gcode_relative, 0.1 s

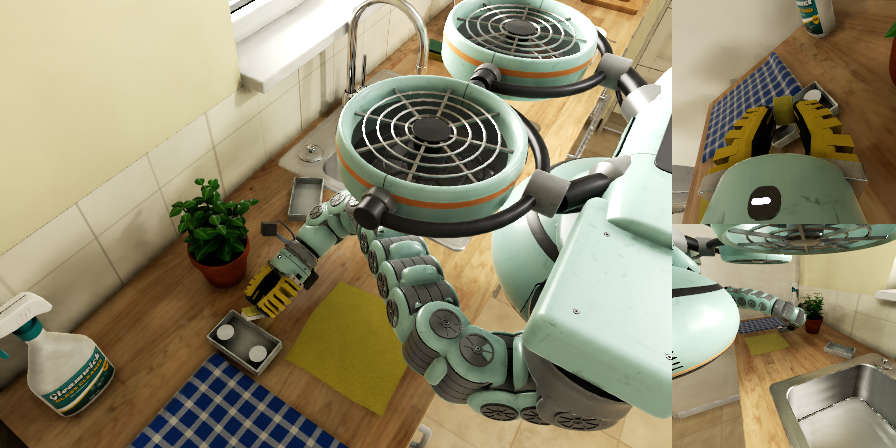R 298 -456 992, 94 -13 -33, -26 -89 -38, 22. Camera 600 -97 1725, -55 -36 -76, -56 83 1

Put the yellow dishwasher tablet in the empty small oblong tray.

G91 G1 X-19.0 Y-3.3 Z1.1 A4.5 B0.8 C-4.0 S18.1
